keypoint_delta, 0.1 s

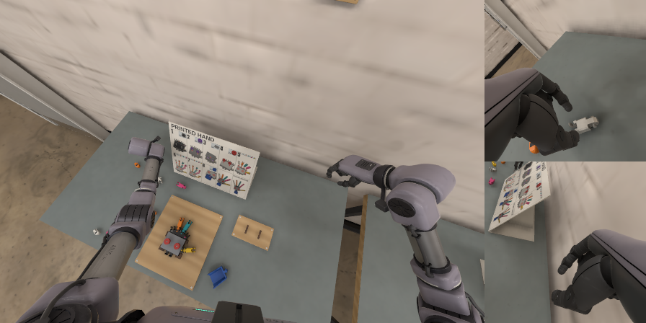R 329 544 167, 0 100 0, -62 0 78, 13, tips 15 27 124, 22 66 125, 5 44 74, -11 40 66, -27 38 59. L -507 797 399, 0 100 0, 79 0 -61, 17, tips 15 -24 124, 22 -69 126, 5 -44 74, -11 -40 66, -27 -38 59. Base. Camera 843, 0 92 39, 100 0 0

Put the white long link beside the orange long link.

R500500500503500497497500504t500500500i500500500m500500499r500500500l500500500 L500521500496501502503501497t500498500i499503500m500500500r500500500l500500500 B500500500
